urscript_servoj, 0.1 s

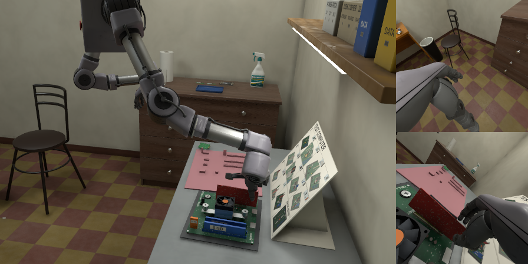R joints 13 41 55 91 -74 -102, 433 -486 77, 18 13 -97, 43 88 20, 33, tips 15 23 124, 23 71 125, 5 71 125, -11 40 66, -27 38 59. L joints -29 -2 123 -27 -100 139, 219 359 139, 39 3 -92, 69 -67 27, 96, tips 15 12 123, 26 -105 124, 5 -106 125, -16 -106 122, -40 -102 103. Torso joints 618. Base. Camera -68 -1407 713, 28 88 -38, 96 -29 4
servoj([0.2257, 0.7077, 0.9602, 1.5944, -1.2845, -1.7831]) # right
rq_move(167) # right
set_thumb([0.015, 0.023, 0.124]) # right
set_index([0.023, 0.071, 0.125]) # right
set_middle([0.005, 0.071, 0.125]) # right
set_ring([-0.011, 0.040, 0.066]) # right
set_little([-0.027, 0.038, 0.059]) # right
servoj([-0.5066, -0.0316, 2.1487, -0.4731, -1.7369, 2.4343]) # left
rq_move(0) # left
set_thumb([0.015, 0.012, 0.123]) # left
set_index([0.026, -0.105, 0.124]) # left
set_middle([0.005, -0.106, 0.125]) # left
set_ring([-0.016, -0.106, 0.122]) # left
set_little([-0.040, -0.102, 0.103]) # left
set_torso([0.618])
set_base([0.000, 0.000, 0.0000])

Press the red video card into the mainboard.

servoj([0.1776, 0.7017, 1.0843, 1.4996, -1.2474, -1.6506]) # right
rq_move(166) # right
set_thumb([0.015, 0.022, 0.124]) # right
set_base([0.000, 0.000, 0.0001])
